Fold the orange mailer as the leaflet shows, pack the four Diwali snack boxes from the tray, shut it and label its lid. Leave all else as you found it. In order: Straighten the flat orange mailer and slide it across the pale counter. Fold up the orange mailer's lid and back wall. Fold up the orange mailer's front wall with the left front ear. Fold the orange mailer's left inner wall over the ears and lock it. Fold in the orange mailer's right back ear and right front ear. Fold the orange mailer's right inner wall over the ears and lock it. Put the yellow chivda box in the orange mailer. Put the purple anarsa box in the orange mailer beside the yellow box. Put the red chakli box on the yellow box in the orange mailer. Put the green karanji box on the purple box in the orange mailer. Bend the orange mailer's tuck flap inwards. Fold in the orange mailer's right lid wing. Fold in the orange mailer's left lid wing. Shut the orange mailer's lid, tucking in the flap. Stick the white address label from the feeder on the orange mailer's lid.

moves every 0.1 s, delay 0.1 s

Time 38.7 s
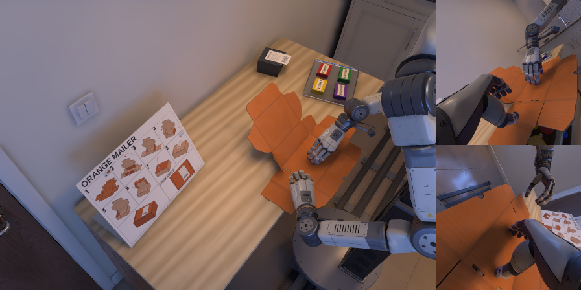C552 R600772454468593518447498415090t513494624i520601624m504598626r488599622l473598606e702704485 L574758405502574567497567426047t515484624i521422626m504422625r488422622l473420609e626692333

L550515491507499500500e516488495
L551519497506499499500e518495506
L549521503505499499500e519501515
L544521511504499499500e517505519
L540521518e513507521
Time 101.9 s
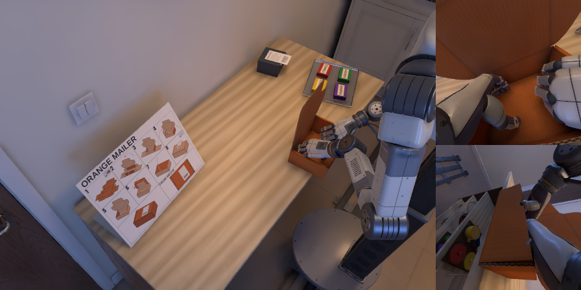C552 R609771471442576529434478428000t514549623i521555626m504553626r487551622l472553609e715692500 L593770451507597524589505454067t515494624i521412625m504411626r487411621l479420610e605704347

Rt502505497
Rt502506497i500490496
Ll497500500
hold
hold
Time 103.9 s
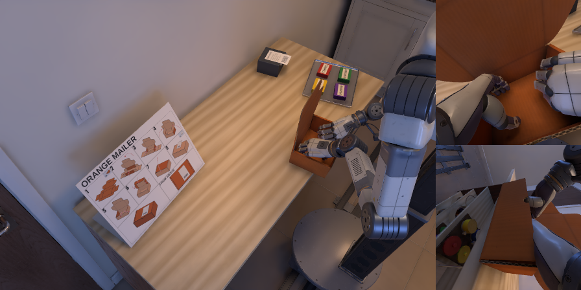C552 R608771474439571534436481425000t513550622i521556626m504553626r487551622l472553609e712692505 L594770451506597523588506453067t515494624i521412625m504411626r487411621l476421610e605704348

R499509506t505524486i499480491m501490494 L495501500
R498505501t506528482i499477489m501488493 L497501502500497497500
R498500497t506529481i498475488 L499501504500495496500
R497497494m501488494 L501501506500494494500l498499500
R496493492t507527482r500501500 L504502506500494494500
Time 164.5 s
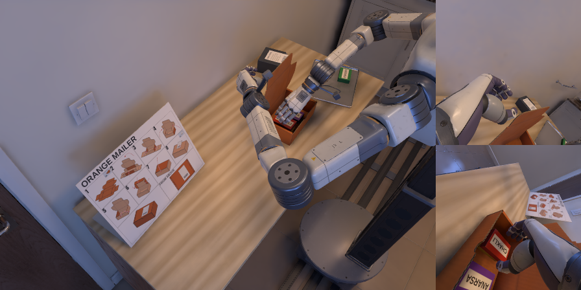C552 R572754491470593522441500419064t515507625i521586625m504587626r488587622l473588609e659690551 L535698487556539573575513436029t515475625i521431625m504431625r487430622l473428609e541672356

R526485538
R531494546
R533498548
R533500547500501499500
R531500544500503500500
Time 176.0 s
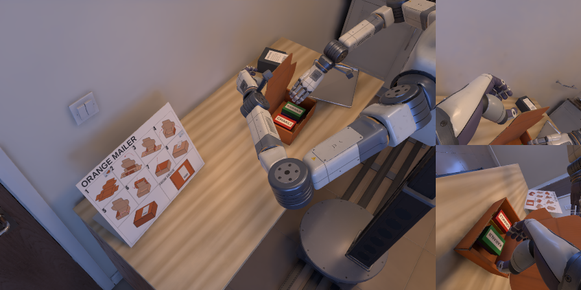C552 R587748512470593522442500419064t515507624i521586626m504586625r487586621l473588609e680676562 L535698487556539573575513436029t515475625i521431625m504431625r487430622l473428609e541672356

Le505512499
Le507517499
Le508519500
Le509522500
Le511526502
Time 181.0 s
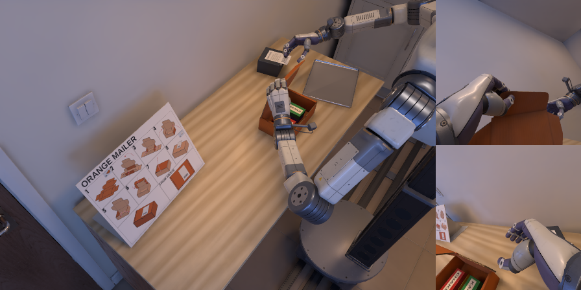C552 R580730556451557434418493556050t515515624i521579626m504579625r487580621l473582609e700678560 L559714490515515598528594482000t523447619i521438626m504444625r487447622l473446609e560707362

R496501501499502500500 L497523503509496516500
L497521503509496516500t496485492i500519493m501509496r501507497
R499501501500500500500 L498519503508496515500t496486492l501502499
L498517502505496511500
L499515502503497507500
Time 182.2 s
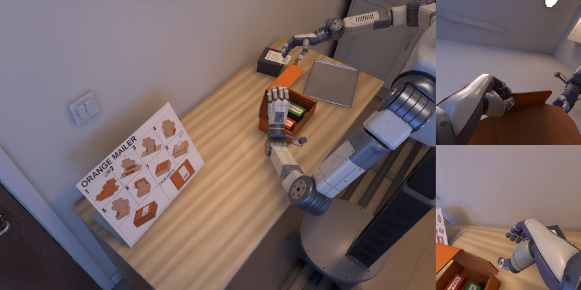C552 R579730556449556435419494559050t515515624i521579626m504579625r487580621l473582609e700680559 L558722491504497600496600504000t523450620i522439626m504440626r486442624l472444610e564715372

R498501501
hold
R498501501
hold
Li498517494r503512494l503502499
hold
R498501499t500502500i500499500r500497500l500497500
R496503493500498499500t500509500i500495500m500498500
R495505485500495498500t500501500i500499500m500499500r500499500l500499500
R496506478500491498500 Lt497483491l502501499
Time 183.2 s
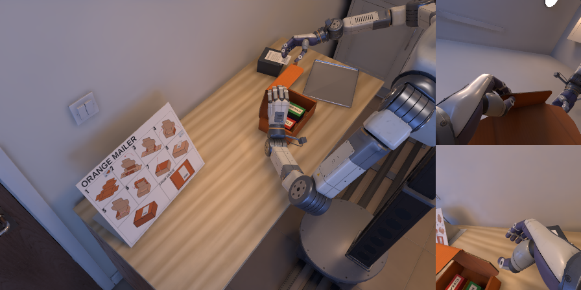C552 R578730555449556435419494558047t515517624i521578626m504579625r487578621l473580609e699680559 L558722491504497600496600504000t523450620i522439626m505440626r487442624l473443609e564715372

R499506475501488499500t500494500i500503500m500502500r500502500l499503500
R504504475503486500500
R506503475504484500500t500495500 Lt498483491i498517494m500512494l502500500
R504502475504482500500t500494500
R498501475504481499500t500490500i500503500m500503500r500503500l500503500
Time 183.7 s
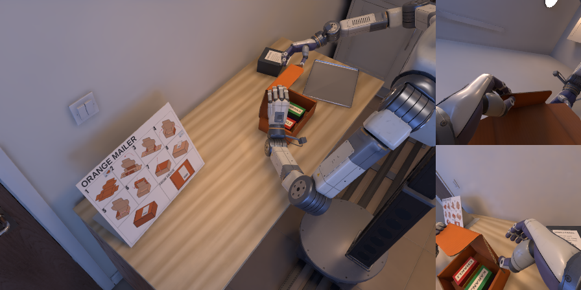C552 R579732543465559428408493539047t515518624i521579626m504580625r487580621l472582609e696682559 L559722491504497600496600504000t523450620i522439626m504440626r487442624l473443609e564715372

R492500474504483498500t501490501e476497503 L498507503
R488500474504487499500t501503501i500495500m500495500r500495500l500496500
R487501476t501505500i500495500m500495500r500495500l500496500
R489501481500501500500t501505500i500495500r500495500l500496500
R492500488498508501500t501505500i500499500m500496500r500497500l500497500
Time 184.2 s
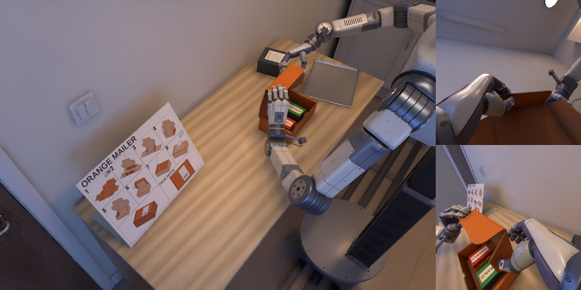C552 R578733531484564425401493515053t514511625i521579626m504579625r487579621l472582610e687682560 L558722491504497600496600504000t523450620i521439626m504440626r487442624l473442609e564715372

R494500493497511501500t501503500i500498500m500499500r500495500l500493500 Li499516494r502513493
R496501496496512501500t503507499i500496499m500499500
R496501497497512501500t502508499i500494499m500499500r500495500l500494500
R496502498497511502500m500498500 Li500516495r501512494l501500500
R496501499498510502500t502506500i500496500m500497500r500497500l500497500
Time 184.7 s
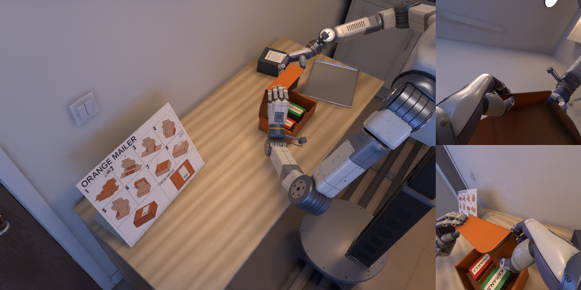C552 R574733526471561426405493531042t514517624i521574625m504575625r487572621l472574610e689682560 L558722491504497600496600504000t523450620i520439626m504440626r488442623l473442609e563715372

R497501499498509501500t502505500i500497500r500497500l500498500
R496501499499508500500t502505500i500496500m500497500l500497500
R496501499498508500500t501506500i500496500m500497500r500497500l500497500
R496501500498508501500m500497500r500497500l500497500
R497501499498507501500t502506499i500497500m500497500r500497500l500497500
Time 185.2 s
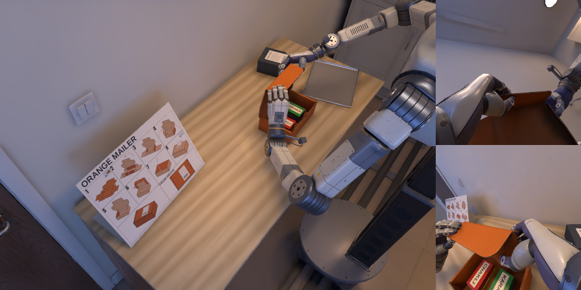C552 R572733525459558430411492546033t514522624i521569625m504571625r487567621l472569610e689679561 L558722491504497600496600503000t523450620i521439627m504440626r488441623l473442609e564715372

R497502499498506500500t502506499i500495500m500497500r500497500l500496500 Lt499483490i499516494m501513493
R497501500498506499500t502507499i500495499m500497500r500497500
R497501500498506499500t502507499i500494499m500497500r500497500l500497500
R497501500498506498500t502508498i500494498m500496499r500497500l500498500
R498502501498505498500t502509498i500494499m500496499l500498500
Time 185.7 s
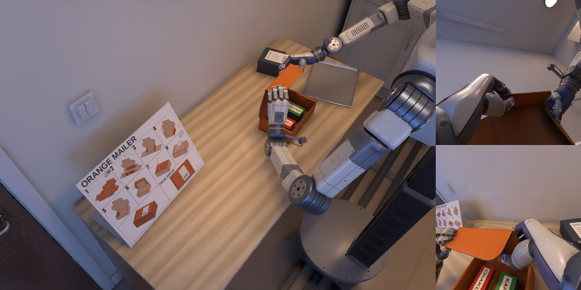C552 R571733525450555433417493556023t514527624i521565625m504566625r487563621l472565610e685672563 L558722491504497600496600503000t523451620i520439626m504440626r488441623l473442609e564715373

R498502501499504499500t502509498i500494499l500498500
R499502501499503499500t501509498i500494499m500498500r501497499
Rt500509498i500493498m500497500l500498500
Rt500509498i500492498m500497500r501496499l500498500 Lt500489494i500509497m500508496r501507497
Rt500509498i500491498m500496500l500497500 Lt500498499i500502499m500501499r500501500l500501500
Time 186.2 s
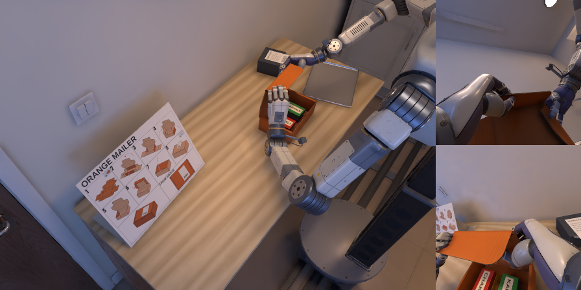C552 R570733525447555435421496561012t515535622i521561624m504562624r488561621l472562610e682669564 L558722491504497600496600504000t523451620i520439626m504440626r488442623l473442609e564715373

Rt500509497i499490497m500496498r500496499 Lt500502500i500498500m500498500r500498500l500498500
Rt500509497i499489496m501495498r500496499l500497500 Lt499504501i499497500m500497500r500497500l500497500
Rt500509497i499489496m501495498r500496499 L499504502499500499500t498511502i499494500m500494500r501495499l500493500
Rt500510496 Lt495519504i500491499m500490499r501490498l500491500
Rt501512496i499489496m500496499r500496499l500499500 Lt494519503i501493498m500491498r500491498l500491499
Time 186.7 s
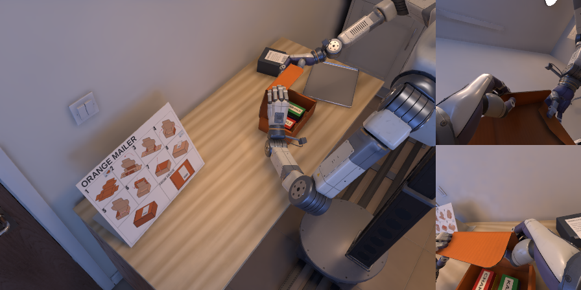C552 R570733525447555435421496561004t515539622i521557624m504558623r488558621l472558610e682668564 L558723491503497600496600503003t523453620i520435627m504436626r488437623l473438610e564715372

Rt501514495l500498500 Lt495514502m500493498r500492498l500492499
Rt501516494i500489496m500496499 Lt496508501i501501498m500499499r499499500l500496500
Rt501518493i500488496m500495499r500496498 Li501504499m500504501r500502500
Rt502519492i500487495l501497499 Li501505500m500505501
Rt502521492i499486495m500494498 Li500506499r500502500
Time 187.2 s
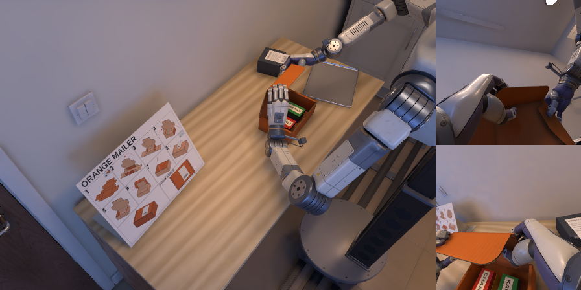C552 R571733525447555435421496561003t515538622i521556624m504557624r487557621l472557610e683668564 L558724491503498600497600502035t516475624i521424625m504426625r488428621l473427609e564715373

Rt502522491m500494497 Li500507499l499501500
Rt502524490i498485494m500493497r501496499 Li499507499m500502499
Li499507500m500502499
Li499507500
L500501500499500499500i499507500m500502500
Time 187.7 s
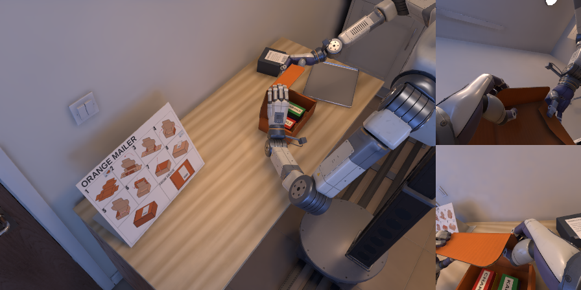C552 R570733525447555435421496561003t514538623i520555625m504556624r488556621l472556610e683669564 L558723491503498600497600502032t515476624i521428625m504430625r488430621l472428610e564715373

L501499498498501497500
R500503500 L502496495495502494500m500501500
L503492491493502490500
L504489487491503487500m500499500
L505487484489503485500
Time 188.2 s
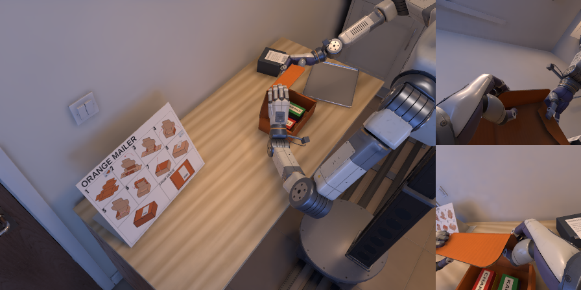C552 R571733525447555435421496561002t514538623i519555625m504556624r488556621l472556609e683669564 L559722490505503600505600496030t515476624i520431625m504431625r488430621l472428610e564713368

R499503500 L503486482488503484500
L500485479488502483500
L497485477489501484500i501501500
L494485476489500484500i501498500e495468468
L490487478488500484500i500496500
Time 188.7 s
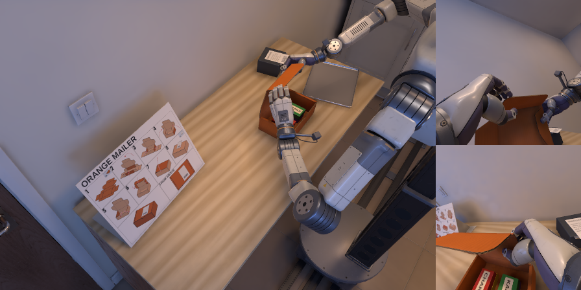C552 R570733525447555435421496561002t514538623i519555625m504556624r488556621l472556609e683669564 L561715480513521597531592476029t515476624i521434625m504430625r488430621l472428610e562702352

L484491483488500484500
L478497488488499484500
Rt501523490r500496498 L472501492488499485500
L468504494487499485500
L465505495487499485500
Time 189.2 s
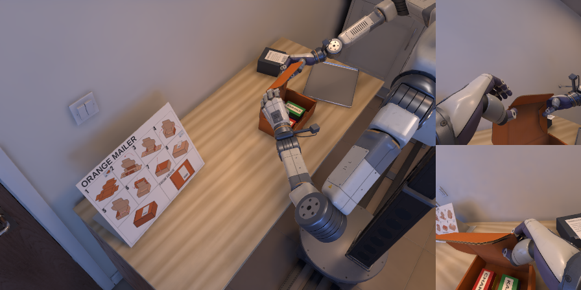C552 R570733525447555435421496561002t514538623i519555625m504556624r488556621l472556609e683669564 L554712472519535592552575460031t515476624i521430625m504430625r488430621l472428610e558687342

L465506496488499485500
L467506496488499486500
L471505496489499487500
L479504497492499491500
L485506500494500493500t500510500i500491500m500491500r500491500l500490500
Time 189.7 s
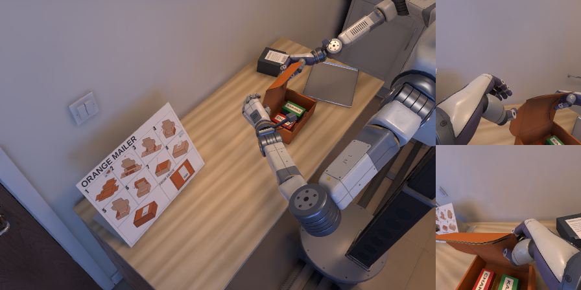C552 R570733525447555435421496561002t514538623i519555625m504556624r487556621l472556609e683669564 L536716469530549582570547446031t515476624i521430625m504430625r488430621l472428610e553677342

L488512504493500491500
L487518509491500489500r500492500
L487523513490500487500
L487524514490500486500
L487523513490499486500
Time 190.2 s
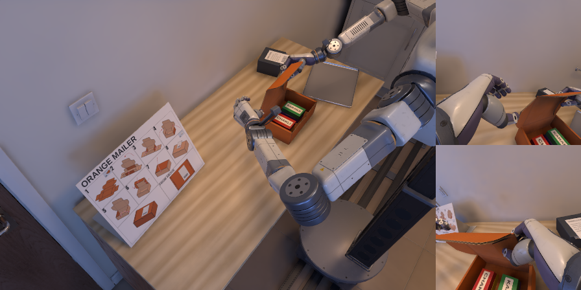C552 R570733525447555435421496561002t514538623i519555625m504556624r487556621l472556609e683669564 L530723471539554575576526441049t515485624i521421625m504421625r488420621l472418610e546673348

L488519510490499489500
L492511506494500494500
L497504502
L500502500499500499500
Rt500522491i501484493m501492496r501497499
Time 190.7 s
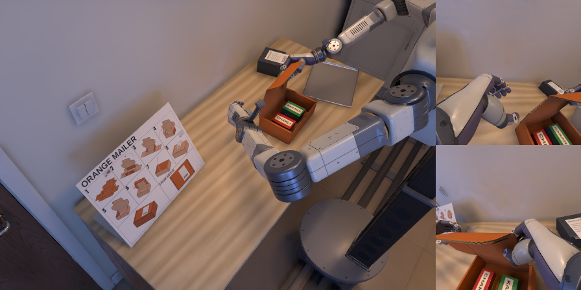C552 R570733525447555435421496561002t514538623i519555625m504556624r487556621l472556609e683669564 L526730475547556568579507439050t515486624i521421625m504421625r488420621l472418610e538667358

hold
L500500500
Ri498486494m500493496l500498499
L500500501500501500500t500498500r500502500l500502500
L502502505500504501500t500493500i500502501m500502500
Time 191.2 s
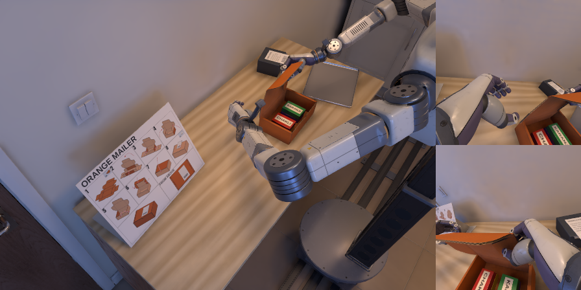C552 R570733525447555435421496561002t514537623i522554625m504555624r488556621l473555609e683669564 L526730475547556568579506440050t515486624i521421625m504421625r488420621l472418610e538666358

L505502511499508501500t500498500i500500501m500501500r500501500
L510503517498514502500i500501500
L512504519498516503500t500505500i500498500m500498500r500498500l500498500
L517505515499514503500
L521504509500511503500t500503500
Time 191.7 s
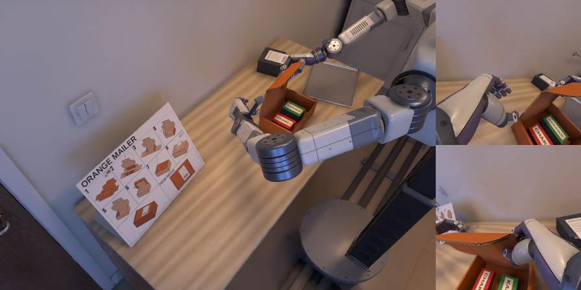C552 R570733525447555435421496561002t514537623i520555625m504555624r488556621l472555609e683669564 L530731481556559558568507427046t515483624i521422625m504422625r488421622l472419610e532660369

L523502507500512504500t500502500
L524501509499515504500t500505500i500497500m500497500r500497500l500497500
L524501514497516504500t500506500
Rl502498500 L524501518497515504500t501496501i500505500m500505500r500505500l500504500
L521500519t501495500i500505500m500505500r500505500l500504500
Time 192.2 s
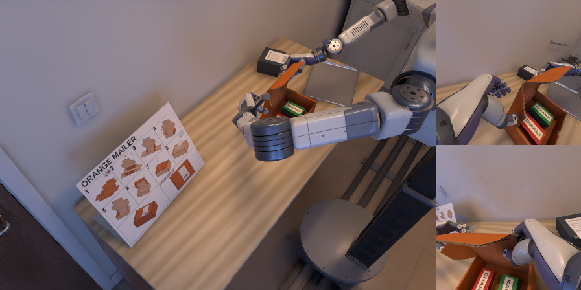C552 R571733525447555435421496561003t514537623i520554625m504555624r488556621l472555609e683669564 L542733485564563543548510413054t514487624i521418626m504418625r488418622l472415610e529655380

L517501517500501501500m500505500r500505500
L511501513501494499500t501495500i500504500m500504500r500503500l500503500
L507501508502490498500i500501500m500503500
L504501505503488497500t501493499i500505499m500501499r500505500l500507500
L503501504503488497500i500503499
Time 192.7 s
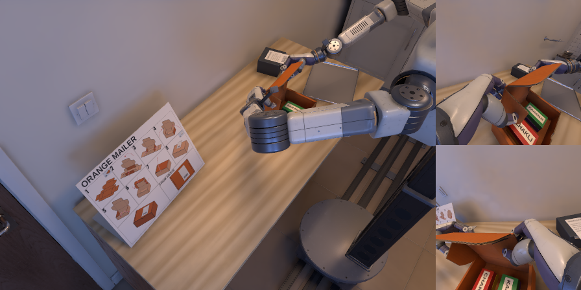C552 R570733525447555435421496561002t514537623i520554625m504555624r488556621l473555610e683669564 L549733492564564542547510413044t514484625i521424626m504426625r488424622l472422610e529659384

L502500504503489497500t502493499i500505499m500502500r500506500l500506500
L501500504502490498500
L500500503502491498500
L500500503502491498500t502495500i500503500m500502500r500502500l500502500
L500501503502492499500t502495500m500502500r500502500l500502500
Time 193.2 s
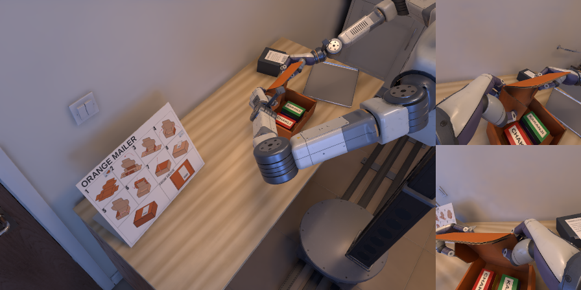C552 R570733525447555435421496561002t514537623i520554625m504555624r488556621l473555610e683669564 L550733494558560556563511423035t514478624i520429625m504428625r488431622l473429610e534675374

L499501503501492499500i500503500m500502500r500502500l500503500
L499500503501493499500t501495500i500503500m500503500r500503500l500503500
Ri500485493l500498499 L499500503501493498500t501495499l500503500
L499501503501493498500t501494499i500502500m500503500r500503500l500503500
L499501502500495498500t501494499i500502500
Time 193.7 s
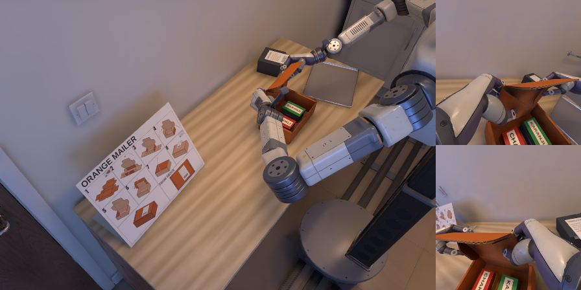C552 R570733525447555435421496561002t514537623i521555625m504555624r488556621l473555609e683669564 L550733495552557564572511432028t514475624i520433625m504431625r488435622l473432610e542688368

Ri497487494 Li500502500m500502500r500502500l500502500
Li500502500m500502500r500502500l500502500
R500500500 Lt501495499i500502500m500502500r500502500
Rt499522491i498485493 Li500502500m500502500r500502500l500502500
Lt501494499i500503500
